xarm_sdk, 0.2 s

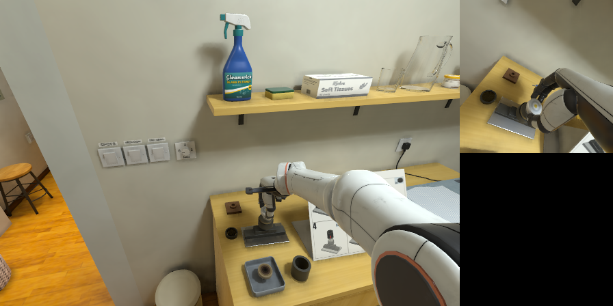R 653 161 1022, 5 1 -100, 97 24 5, 39, tips 21 36 176, 33 96 177, 9 97 177, -14 60 80, -31 60 73. Base. Camera 30 175 1599, 86 18 -48, 20 -98 0
arm.set_servo_cartesian([653.1, 161.2, 1022.5, 177.3, 0.0, 103.7])
arm.set_gripper_position(244)
arm.move_thumb(21.0, 35.7, 175.9)
arm.move_index(33.4, 95.8, 177.2)
arm.move_middle(8.5, 96.6, 177.1)
arm.move_ring(-14.4, 59.8, 79.7)
arm.move_little(-31.2, 60.0, 72.6)
base.move(0.0, 0.0, 0.0)

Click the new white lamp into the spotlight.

arm.set_servo_cartesian([653.0, 160.7, 1019.0, 176.5, 0.0, 103.8])
arm.set_gripper_position(152)
arm.move_thumb(22.7, 52.9, 171.9)
arm.move_index(32.5, 89.0, 175.7)
arm.move_middle(8.1, 89.5, 174.4)
arm.move_ring(-14.8, 60.3, 79.2)
arm.move_little(-30.7, 59.9, 72.6)
base.move(0.2, 0.0, 0.0)
